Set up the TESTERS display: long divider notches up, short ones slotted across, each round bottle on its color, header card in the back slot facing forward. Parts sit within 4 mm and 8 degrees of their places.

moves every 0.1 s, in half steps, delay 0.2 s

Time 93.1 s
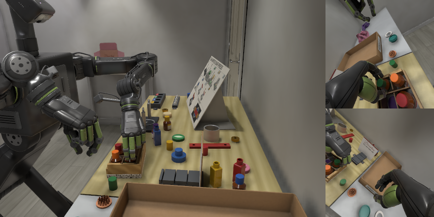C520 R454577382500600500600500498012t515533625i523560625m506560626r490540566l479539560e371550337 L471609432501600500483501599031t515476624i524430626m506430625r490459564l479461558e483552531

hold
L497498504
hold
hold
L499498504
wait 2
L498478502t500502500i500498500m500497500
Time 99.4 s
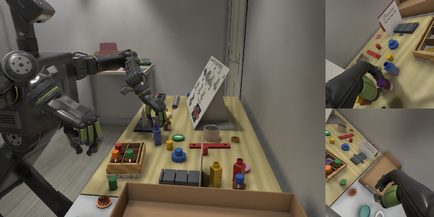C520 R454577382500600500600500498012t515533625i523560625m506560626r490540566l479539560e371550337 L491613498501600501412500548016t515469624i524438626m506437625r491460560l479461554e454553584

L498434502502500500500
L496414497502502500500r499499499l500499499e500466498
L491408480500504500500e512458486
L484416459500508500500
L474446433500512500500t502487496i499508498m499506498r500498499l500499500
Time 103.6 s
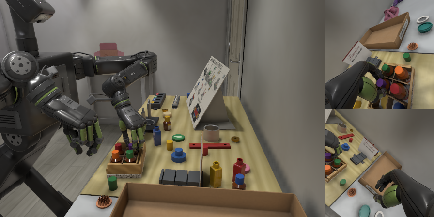C520 R454577382500600500600500498012t515533625i523560625m506560626r490540566l479539560e371549337 L471609444500600498431501573029t515475624i524431626m506431625r490458558l478459553e482551535

Li500501500r500500504l500500503
Lr500500502l500500502
Lr500500502
Lr500500502l501500501
L498496502t500502500i500497500m500497500r500500502l501500501
L498482502r500501501
L501464506r500501501l500501501e497472504
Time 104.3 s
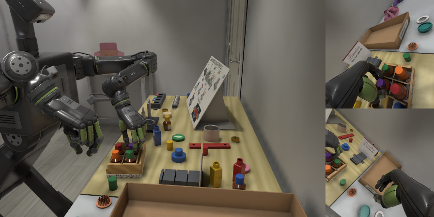C520 R454577382500600500600500498012t515533625i523560625m506560626r490540566l479539560e371549337 L472609444500600498431501573031t515476624i524430626m506430625r490459564l478460558e482551535

L510456528500496500500e493464531
L519458556500494500500
L529470580502492500500
L538482591502490498500
L539494596502488498500
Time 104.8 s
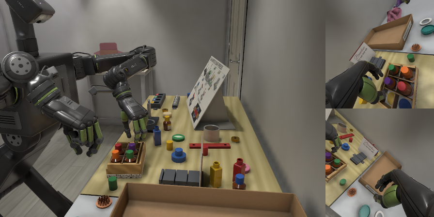C520 R454578382500600500600500498012t515533625i523560625m506560626r490540566l479539560e371550337 L474601450500600498430501571036t515478624i524427626m506427625r490460566l479461559e480545542

L537498595502488500500e452502595
L537498595502490500500e444504594
L539498598502490500500e437504589
L537500597502488500500
L537498595500488500500
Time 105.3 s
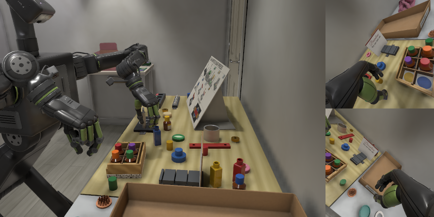C520 R454577382500600500600500498012t515533625i523560625m506560626r490540566l479539560e371550337 L483599472501600500423501564036t515478624i524427626m506427625r490460566l478461559e468545568

L539498596502488500500
L539500596502488500500
L537502593502490498500
L536506589502490498500
L533516580502490500500
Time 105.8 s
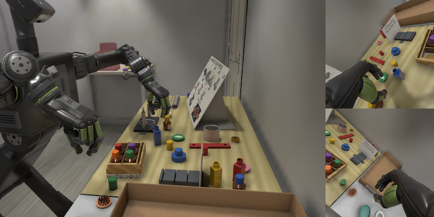C520 R454577382500600500600500498012t515533625i523560625m506560626r490540566l479539560e371549337 L495599500500600501416500555036t515478624i524427626m506427625r490460566l478461559e450548587

L527526567500492500500
L517530543500494500500
L507528519
L501516504
hold
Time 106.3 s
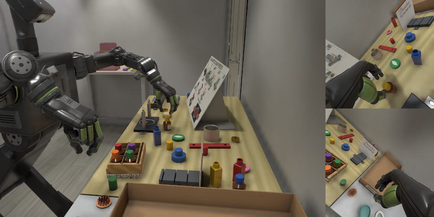C520 R454577382500600500600500498012t515533625i523560625m506560626r490540566l479539560e371549337 L503605520501600501412500548036t515478624i524427626m506427625r490460566l478461559e438551594

hold
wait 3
L498498498
hold
hold
L500500500
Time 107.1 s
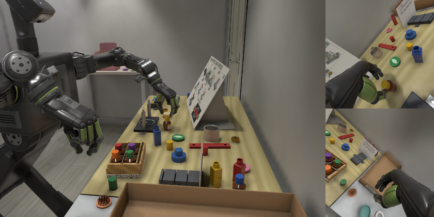C520 R454577382500600500600500498012t515533625i523560625m506560626r490540566l479539560e371549337 L503607520501600502412500548036t515478624i524427626m506427625r490460566l478461559e438551594

hold
L500502500
L500508500
L498516500
L498520500500500498500
L500520500t501497500i499502500m500501500
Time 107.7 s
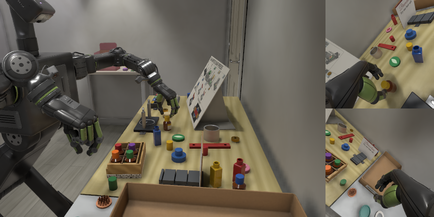C520 R454577382500600500600500498012t515533625i523560625m506560626r490540566l479539560e371549337 L504607520501600502412500548036t515478624i524427626m506427625r490460566l478461559e438552594

L500518500t501493499i499504499m500503499r500500499l500500499
L500512500t500498500i500502500m500501500r499500500l501500500
L498506500t500495499i500503499m500502499r500500499l501500499
Lt499500500i500501500m500500501r500500501l500500501
Lt500495499i500503500m500502500r500500499l500500499
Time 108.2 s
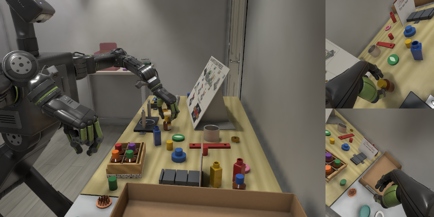C520 R454577382500600500600500498012t515533625i523560625m506560626r490540566l479539560e371549337 L504613520502600502412500548029t515474624i523430625m506429625r490460566l479461559e439552594

Lt500498501i500503501m500503501r500500501l500500501
Li500504500m500504500
Lt500498501i500505500m500504500
Lt500496500i500506500m500505500
Lt500495500i500503500m500505500
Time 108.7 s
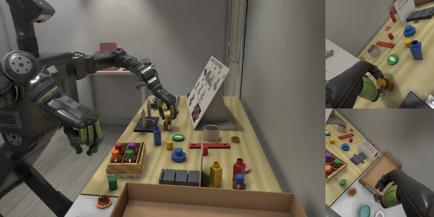C520 R454577382500600500600500498012t515533625i523560625m506560626r490540566l479539560e371549337 L503613520502600502412500548023t515471624i524434626m506432625r490460566l479461559e439552594

Lt500500499i500499499m500505500
Lt500496499i500503499m500501500r500500499
Lt501491498i499506499m500502499r500500498l500499498
Lr500500497l501500497
Lt501490497m500503498r500500497l501500497
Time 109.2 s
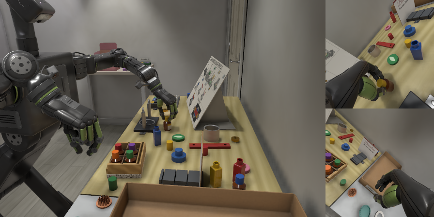C520 R454577382500600500600500498012t515533625i523560625m506560626r490540566l479539560e371549337 L503613520502600502412500548019t515471625i524437625m506437626r490460566l479461560e439552594

Lt501490497i499506498m500504498r500500497l501499497
Lt501490497r500500497l501500497
Lr500500497l500500498
Lr500500497l500500498
hold
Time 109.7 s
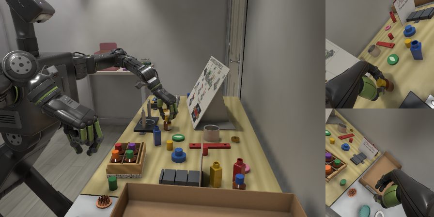C520 R454577382500600500600500498012t515533625i523560625m506560626r490540566l479539560e371549337 L503613520502600502412501548016t515469624i524438626m506437625r490460562l479460555e439552594

L500488500r500499497l500499498
L500472500
L497448495
L492424489500502500500r499499499l500499499
L486414473500504500500
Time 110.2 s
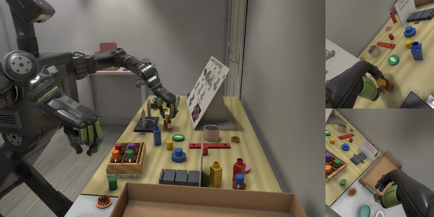C520 R454577382500600500600500498012t515533625i523560625m506560626r490540566l479539560e371549337 L504612520501600502412500548016t515469624i524438626m506437625r490460558l479460553e438552594

Re500500502 L477418456500506500500t502488497i499507498r500499499l500499499e525476486
L466436436500510500500t502487496i499508498m500505498r500498499
L460456423500512500500t502486496
L456476412502512502500
L456488410500512502500t502487496e563474451
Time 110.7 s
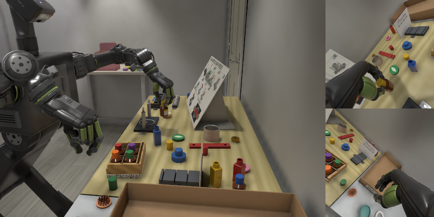C520 R454577382500600500600500498012t515533625i523560625m506560626r490540566l479539560e371549337 L499591511502600502414501552016t515469624i524438626m506437625r490458556l478458551e443547591

L456496410500512500500
L454498409500514500500
L452498407498514500500
L454498409498512500500
L454502409500512500500e560478417
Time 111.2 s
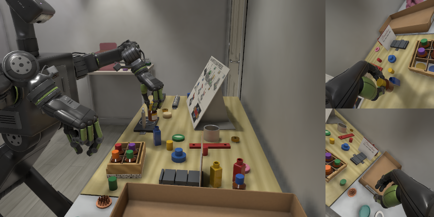C520 R454577382500600500600500498012t515533625i523560625m506560626r490540566l479539560e371550337 L487588487501600502421500562016t515468624i525438626m506437625r490457556l478458551e460541578

L456506412500512500500e554478407
L458514420498512502500
L463526431498510502500
L474532451498508500500
L486532475i498509497
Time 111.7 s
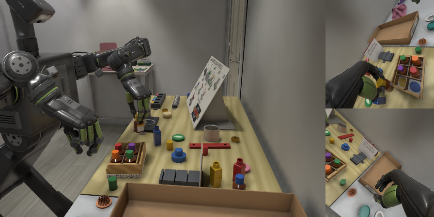C520 R454577382500600500600500498012t515533625i523560625m506560626r490540566l479539560e371550337 L475590463501600502429500570016t515468624i525438626m506437625r490457556l478458551e475537555

L495524495
hold
hold
hold
hold
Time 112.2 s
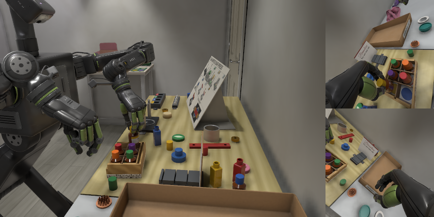C520 R454578382500600500600500498012t515533625i523560625m506560626r490540566l479539560e371550337 L472597456501600501431500573016t515468624i524438626m506437625r490457556l478458551e478541547

hold
hold
L499498504
hold
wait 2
L497504506498500500500
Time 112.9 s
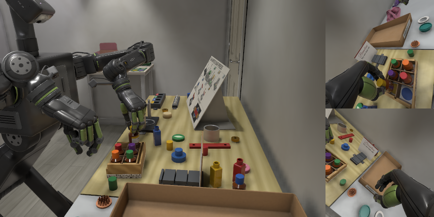C520 R454578382500600500600500498012t515533625i523560625m506560626r490540566l479539560e371550337 L472597456501600501431500573016t515468624i524438626m506437625r490457556l478458551e478541547

L497510508494500501500
L497520506494500501500t503487496
L499528504
L498536502
L498540502e503520494
L498532502
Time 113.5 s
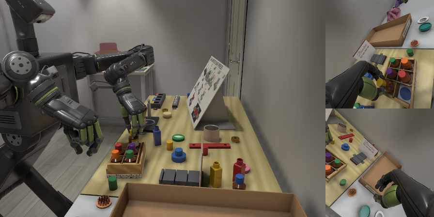C520 R454577382500600500600500498012t515533625i523560625m506560626r490540566l479539560e371550337 L472602456501600498431502573016t515469624i524438626m506437625r490457556l478458551e478545549

L500520502t502490498i498507498m500504499
L500510502t501497499i499502499m500501499
Lt500501500i500499500m500499500
Lt500503500i500497500m500496500
Lt500504500i500495500m500495500
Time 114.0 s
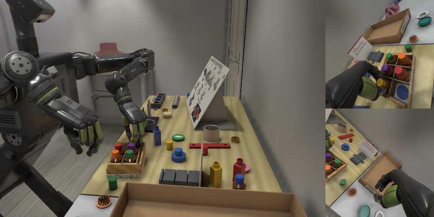C520 R454578382500600500600500498012t515533625i523560625m506560626r490540566l479539560e371550337 L472609456501600498431502573016t515469625i524438626m506437625r490457556l478458551e479549548

Lt500506500i500492500m500493500r500502503l500502504
Li500495500m500497500r500502506l500501503
Lr500502506l501502505
Lr500500502l501500503
Lr500500502l500500503
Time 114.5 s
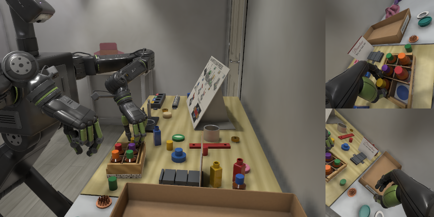C520 R454578382500600500600500498012t515533625i523560625m506560626r490540566l479539560e371550337 L472609456501600498431502573031t515476625i524430626m506430625r490459559l478460554e479549548

Lr500500502l500500502
hold
Lr500500502l500500501
R502498502t500494500i500506500m501506500 L498496502r500500502l500500501
R515500507t500488500i500512500m501512500 L497482504
R535502510500500498500 L499464508
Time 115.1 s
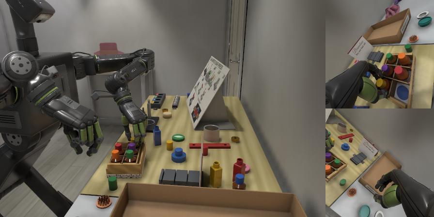C520 R454578382500600500600500498012t515533625i523560625m506560626r490540566l479539560e371550337 L472609456501600498431502573031t515477625i524430626m506430625r490459564l478460558e479549548

R563502514499500496500 L508450528500496500500l501501501
R582504518499498496500 L514444551500492500500
R594506521499498496500 L520446574500490500500
R598508522499498494500 L524446587502488500500
R600508520499500494500e582502521 L526448591502486500500e438480591
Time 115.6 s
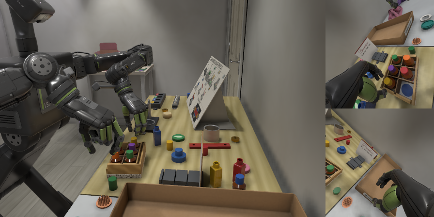C520 R466579384502600500600498499036t515522624i523572625m507572626r490540566l479539560e384551338 L473600461501600498429502571031t515477625i524430626m506430625r490459566l479461560e476544555

R600506518499500494500 L526448589502486500500e433486584
R598506518499498492500 L524450589502486502500e428492579
R598508518499498492500 L526450589502486502500
R598508518499500494500 L526450589502486500500
R600506518499500494500 L526452589502488500500
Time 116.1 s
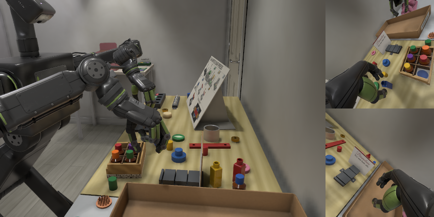C520 R494581389506600500600494500036t515521624i523572625m507572626r490540566l479539560e407552344 L481586485500600499421501561031t515477625i524430626m506430625r490459566l479461560e459540578

R602506519499498492500 L524462587502488500500
R601506516499498492500 L522474579502488500500
R599508516 L516494553502490500500
R599508516499500492500 L508512528
R597514516 L502512511
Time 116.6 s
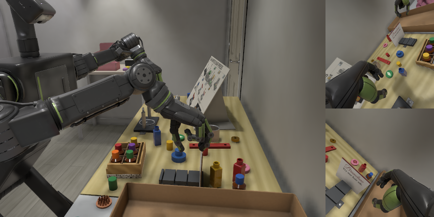C520 R521584394511599499599489502036t515521624i523572625m507572626r490540566l479539560e426554356 L488576508500600500414500551031t515477625i524430626m506430625r490459566l479461560e441544592

R591524513499498492500
R577538511 L496498497
R563552508501500494500
R544564505
R526568500499500496500
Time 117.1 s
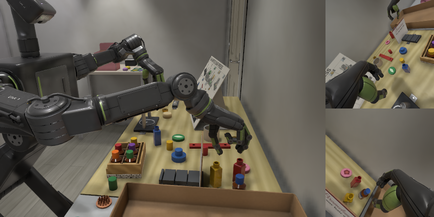C520 R546591399515599499599485503036t515521624i523572625m507572626r490540566l479539560e443555376 L489578512500600500413500550031t515477625i524430626m506430625r490459566l479461560e439546593

R511558498
R502540498
R498518498
hold
hold
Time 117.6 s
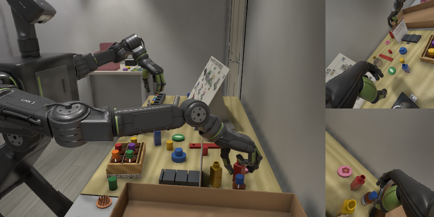C520 R553606400516599499599484503036t515521624i523572625m507572626r490540566l479539560e447562385 L489578512500600500413500550031t515477625i524430626m506430625r490459566l479461560e439546593

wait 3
L496498497
R494496497 L497498495
hold
R496498497
hold
